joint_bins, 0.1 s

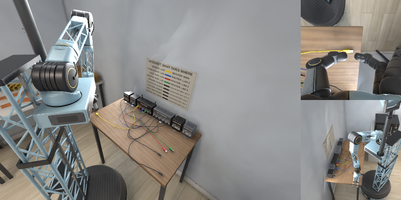R joints -80 63 8 123 35 -8 -75, 72 477 65, -3 4 -100, -55 83 5, 18, tips 0 -22 158, 30 125 157, 0 20 160, -30 124 157. Torso joints 769. Base. Camera 323 -640 881, 22 81 -55, 97 -23 5

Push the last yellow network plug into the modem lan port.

127 128 126 128 122 130 122 32 128 128 128 128 128 128 128 128 128 128 128 128 128 128 128 128
